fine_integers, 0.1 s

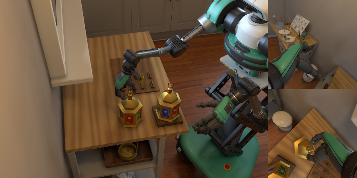R 610 -194 197, -37 9 -93, 90 -22 -38, 44, tips 15 17 124, 24 76 125, 6 76 125, -10 40 66, -21 39 59. L 534 217 392, 59 -56 -58, -70 -71 -3, 96, tips 15 12 123, 21 -106 124, 4 -106 125, -13 -107 122, -28 -104 102. Base. Camera 1137 772 1298, -36 -62 -70, -86 50 -1
60990,-19387,19669,-22146,-17358,3362,4399,1463,1713,12409,2409,7627,12526,592,7598,12522,-980,4011,6611,-2145,3928,5946,53385,21724,39165,23356,-9814,12238,9600,1505,1197,12309,2112,-10565,12424,399,-10618,12530,-1256,-10690,12154,-2814,-10438,10221,0,0,0

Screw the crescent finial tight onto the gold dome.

61737,-18848,19626,-22006,-17584,3282,4428,1471,1719,12411,2411,7617,12527,589,7604,12519,-992,4069,6563,-2136,3949,5942,53375,21689,39170,23358,-9816,12237,9600,1503,1195,12310,2112,-10562,12425,399,-10616,12531,-1258,-10692,12153,-2815,-10437,10222,-2,-2,0
